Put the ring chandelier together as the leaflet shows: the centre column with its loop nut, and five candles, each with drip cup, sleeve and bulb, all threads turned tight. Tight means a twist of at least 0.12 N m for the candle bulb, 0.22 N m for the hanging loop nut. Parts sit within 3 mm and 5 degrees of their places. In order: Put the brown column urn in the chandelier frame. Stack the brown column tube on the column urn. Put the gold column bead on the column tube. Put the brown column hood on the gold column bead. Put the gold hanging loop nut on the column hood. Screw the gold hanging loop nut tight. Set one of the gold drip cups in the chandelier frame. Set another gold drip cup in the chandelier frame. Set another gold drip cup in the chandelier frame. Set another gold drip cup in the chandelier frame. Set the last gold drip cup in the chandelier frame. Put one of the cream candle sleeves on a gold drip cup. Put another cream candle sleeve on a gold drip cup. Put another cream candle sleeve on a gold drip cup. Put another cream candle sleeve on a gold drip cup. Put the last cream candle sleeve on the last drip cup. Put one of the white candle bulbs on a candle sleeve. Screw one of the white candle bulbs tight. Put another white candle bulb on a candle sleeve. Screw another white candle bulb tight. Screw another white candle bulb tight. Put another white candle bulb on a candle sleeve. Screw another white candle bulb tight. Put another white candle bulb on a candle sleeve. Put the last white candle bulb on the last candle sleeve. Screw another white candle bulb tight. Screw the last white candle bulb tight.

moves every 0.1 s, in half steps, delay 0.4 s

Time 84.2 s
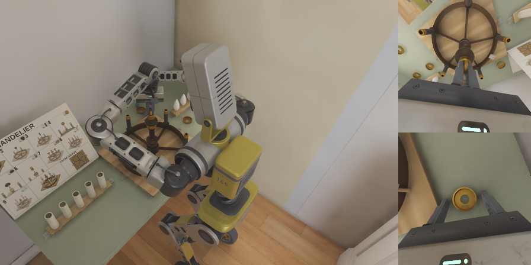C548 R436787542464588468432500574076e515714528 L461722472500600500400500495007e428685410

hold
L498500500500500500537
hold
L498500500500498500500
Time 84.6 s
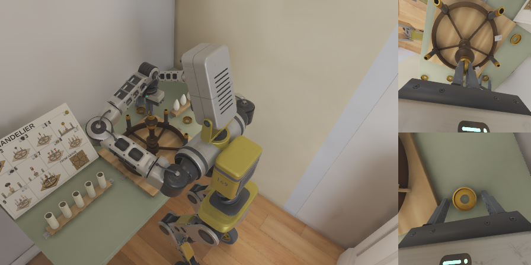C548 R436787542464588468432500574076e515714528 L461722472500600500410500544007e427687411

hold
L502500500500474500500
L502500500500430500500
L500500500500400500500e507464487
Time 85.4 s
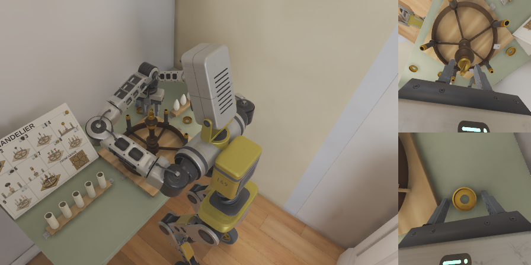C548 R436787542464588468432500574076e515714528 L461722472500600500401500510044e427686411

L500500500500392500500e507476491
L500500500500390500500
L500500500500390500500
L500500500500390500500e511474491
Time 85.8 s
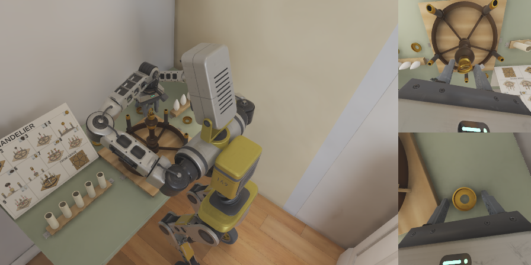C548 R436787542464588468432500574076e515714528 L461722472500600500426500433044e429679408

L500500500502390500500
L500500500502390500500
L500500500500392500500
L500500500500392500500
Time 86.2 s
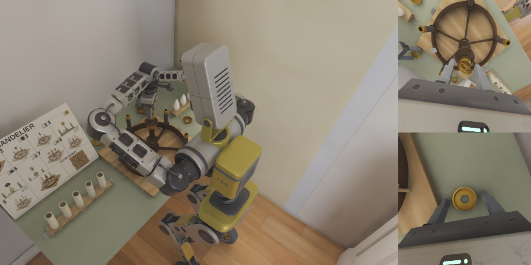C548 R436787542464588468432500574076e515714528 L461722472500600499500499400044e431674407

L500498500500390500500
L500500500500390500500
L500500500500390500500
L500500500500392500500
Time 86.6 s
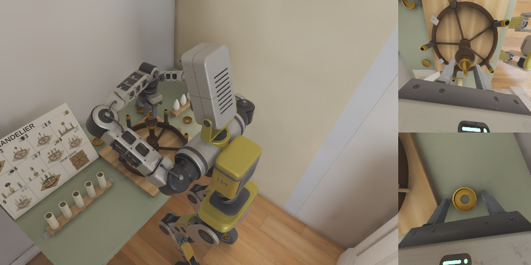C548 R436787542464588468432500573076e515714528 L461722472500600500574500433044e433668405

L500500500500392500500e528468494
L500500500500390500500
L500498500500390500500
L500500500500390500500
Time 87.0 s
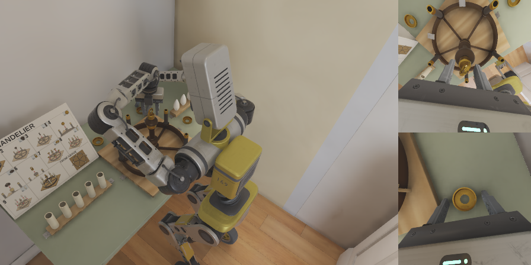C548 R436787542464588468432500574076e515714528 L461722472500600500599500511044e437663404

L500500500500390500500
L502500500500392500500e538466499
L500500500500392500500
L500500500500390500500
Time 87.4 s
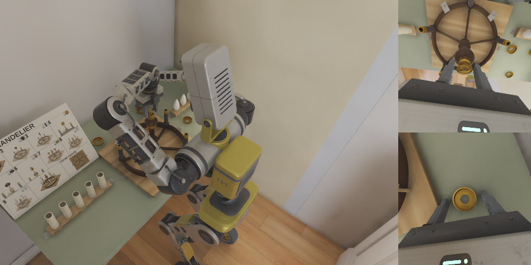C548 R436787542464588468432500574076e515715528 L461722472500600500558500581044e443657403

L500500500498390500500
L500498500498392500500
L500498500500392500500
L500500500500416500500
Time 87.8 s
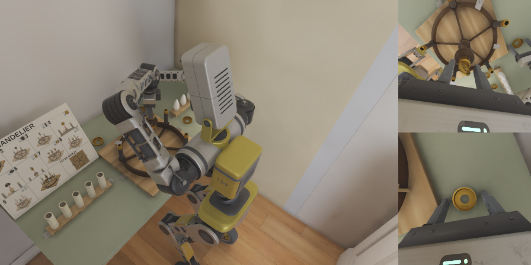C548 R436787542464588468432500574076e515714528 L461722472500600500479500598044e450650402

L500500500500460500500
hold
hold
L500500500500502500460
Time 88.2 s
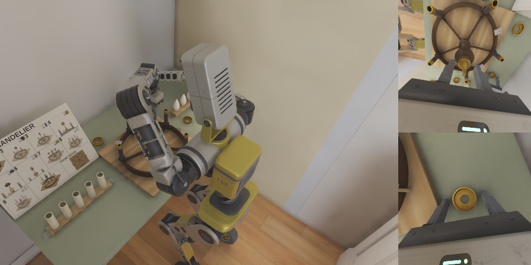C548 R436787542464588468432500574076e515714528 L461722472500600500414500552044e460644403

L500500500500500500460
L500500500500500500474
hold
L498500500500508500500
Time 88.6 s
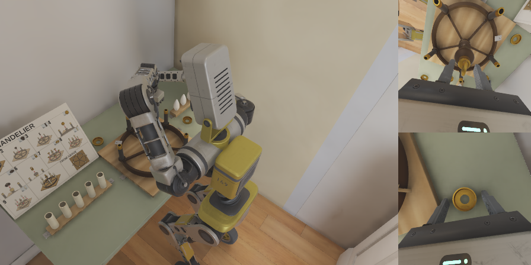C548 R436787542464588468432500574076e515714528 L461722472500600500410500543042e462643404

L498502500500546500500
L498502500500588500500
L498502500500608500500
L498502500500610500500
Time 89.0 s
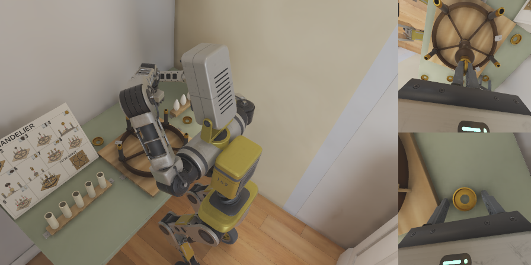C548 R436787542464588468432500574076e515714528 L461722472500600500410500544007e462643403

L498502500500610500500
L498502500500610500500
L498502500500610500500
L498502502500610500500
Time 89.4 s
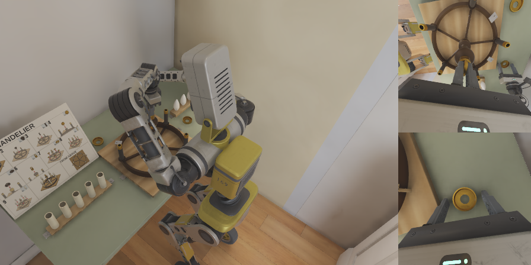C548 R436787542464588468432500574076e515714528 L461722472500600500455500589007e455647403

L498502502500610500500
L498500502500610500500
L498500502500610500500e476528506
L498500502500610500500
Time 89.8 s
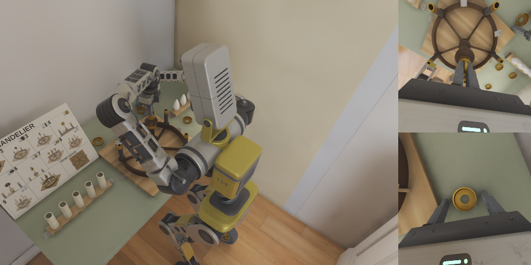C548 R436787542464588468432500574076e515714528 L461722472500600500537500593007e445654402

L498500502500608500500
L498500502500608500500
L500500502500610500500e484526507
L500500502500610500500
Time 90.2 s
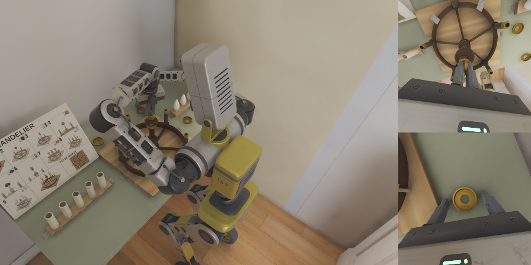C548 R436787542464588468432500574076e515714528 L461722472500600500594500535007e439660403

L500500502500610500500
L500500502500610500500
L500500502500610500500e489524509
L500500502500610500500
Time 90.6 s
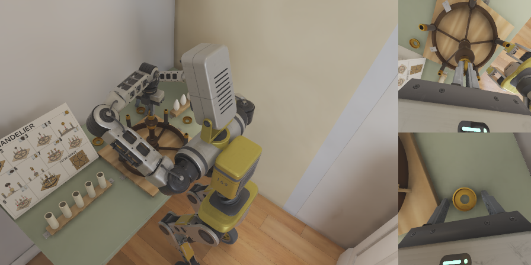C548 R436787542464588468432500573076e515714528 L461722472500600500589500454007e434667404

L500500502500610500500
L500500502500610500500
L500500502500610500500e495520508
L500500502500610500500
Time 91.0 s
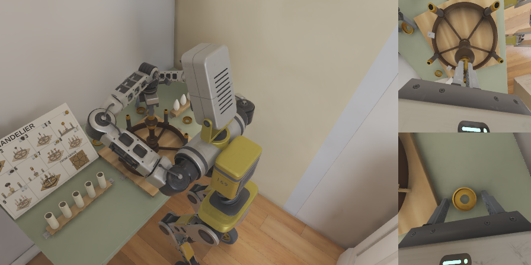C548 R436787542464588468432500574076e515714528 L461722472500600500525500403007e431673406

L500500500500610500500
L500500500500610500500
L500500500500610500500e496518506
L500500500500610500500
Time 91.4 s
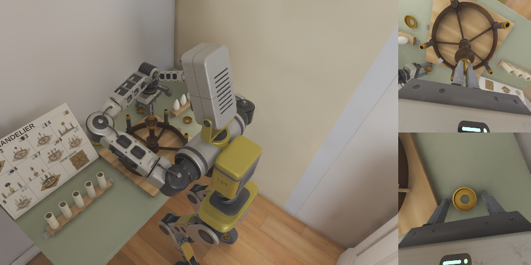C548 R436787542464588468432500574076e515714528 L461722472500600500445500417007e429679408

L500500500500610500500
L498500500500602500500
L498500500500562500500
L498500500500522500500
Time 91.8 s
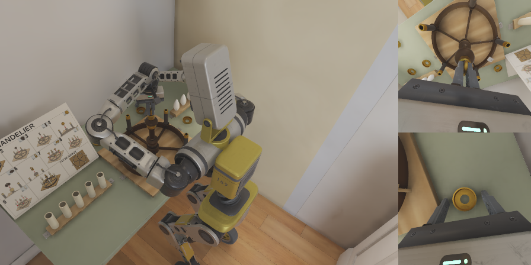C548 R436787542464588468432500574076e515714528 L461722472500600500401500485007e428683410

hold
hold
L498500500500498500537
hold
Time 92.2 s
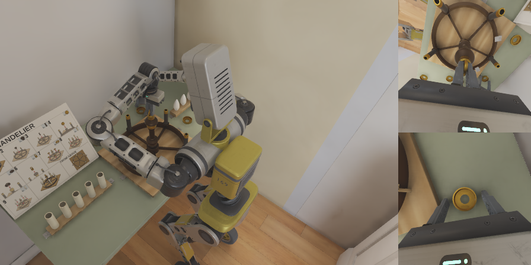C548 R436787542464588468432500574076e515714528 L461722472500600500410500543007e427688411

hold
hold
L502500500500492500500
L502500500500456500500
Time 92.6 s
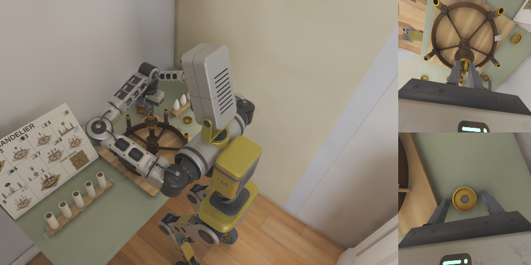C548 R436787542464588468432500574076e515714528 L461722472500600500410500544035e427688411

L500500500500418500500e501482492
L500500500500400500500e507460485
L500500500500398500500
L500500500500398500500
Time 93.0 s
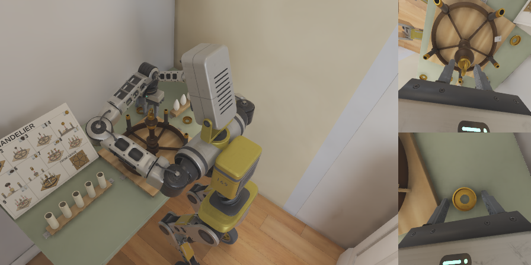C548 R436787542464588468432500574076e515714528 L461722472500600500407500537044e427687411

L500500500500398500500e507474491
L500500500500398500500
L500500500500396500500
L500500500500396500500
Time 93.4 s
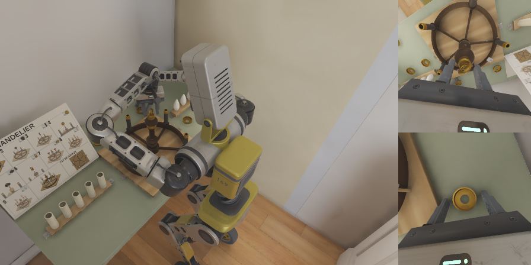C548 R436787542464588468432500574076e515714528 L461722472500600500407500464044e428681409

L500500500502398500500
L500500500500398500500e511474491
L500500500500398500500
L500498502500398500500
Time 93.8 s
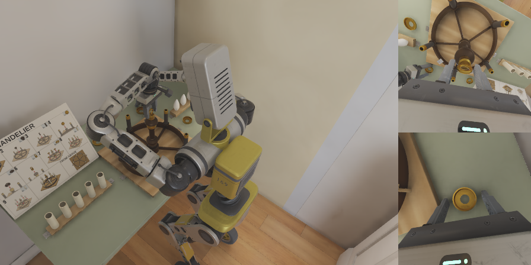C548 R436787542464588468432500574076e515714528 L461722472500600499460499408044e430676408

L500500500500398500500
L500500500500398500500
L500500500500404500500
L500500500500440500500
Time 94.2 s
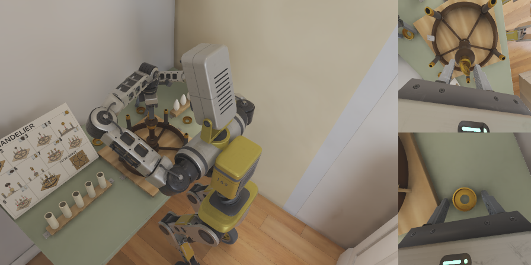C548 R436787542464588468432500574076e515715528 L461722472500600500536500407044e432671406

hold
L500500500500498500500
hold
L500500500500500500460
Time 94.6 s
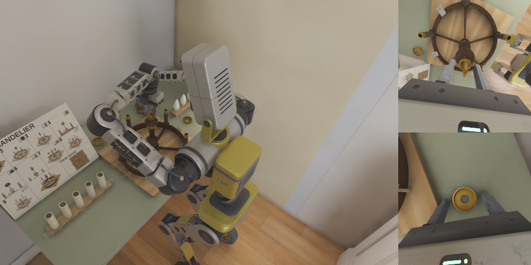C548 R436787542464588468432500574076e515714528 L461722472500600500589500454044e435667405

L500500500500500500460
L500500500500500500474
hold
L498500500500508500500
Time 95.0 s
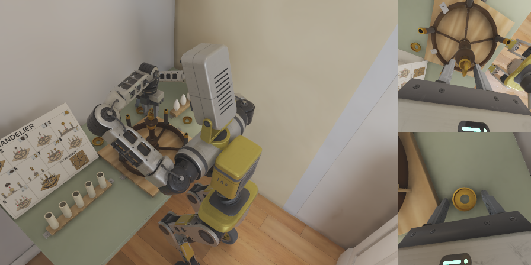C548 R436787542464588468432500574076e515714528 L461722472500600500590500457042e435666404

L498500500500546500500
L498500500500586500500
L498500500500604500500
L498500500500606500500
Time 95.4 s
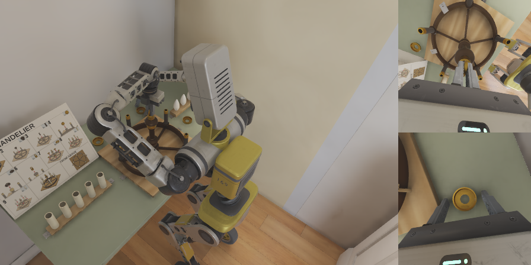C548 R436787542464588468432500574076e516714528 L461722472500600500590500456007e435666404

L498500500500606500500e488522507
L498500500500606500500
L498500502500606500500
L498500502500606500500
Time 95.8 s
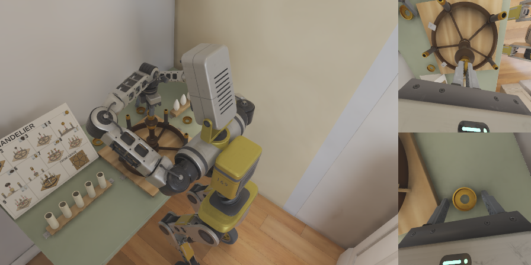C548 R436787542464588468432500574076e515714528 L461722472500600500546500411007e432671406

L498500502500608500500e494520506
L498500502500602500500
L498500502500576500500
L498500502500548500500
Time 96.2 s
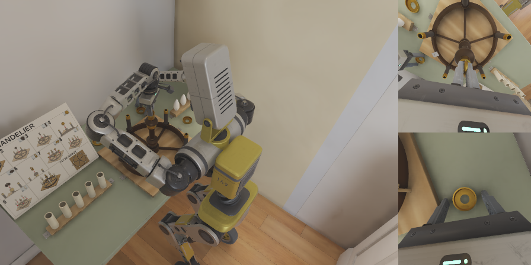C548 R436787542464588468432500574076e515714528 L461722472500600500467500406007e430676407

L498500502500524500500
hold
hold
R500500500500500500460
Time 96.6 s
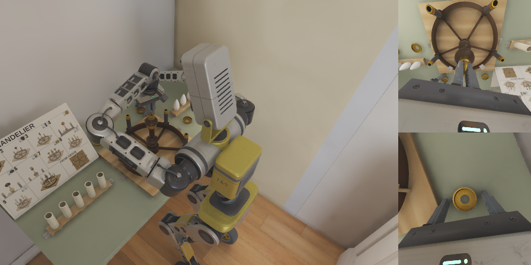C548 R436787542464588468432500573076e515714528 L461722471500600500417500444007e429681409

R500500500500500500460
R500502502500500500460
R500502502500500500490
R500496498500500498490
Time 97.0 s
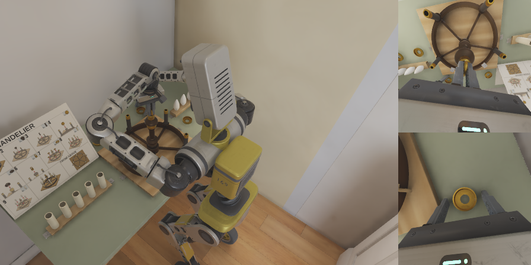C548 R436787542464588468432500574075e515714528 L461722471500600500414500449007e428681409

R498474494500500498490
R497444488500498500500
R496422472500494500500
R492410452498492500500
